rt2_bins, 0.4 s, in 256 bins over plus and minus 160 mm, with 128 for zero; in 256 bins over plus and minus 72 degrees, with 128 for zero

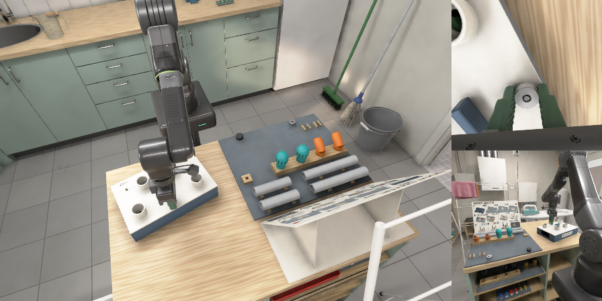R 601 -150 79, 0 0 -100, 99 -16 0, 26. Base. Camera 1084 -108 800, -64 19 -74, 33 94 -5

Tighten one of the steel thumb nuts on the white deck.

0 128 128 128 128 128 43 226 128 128 128
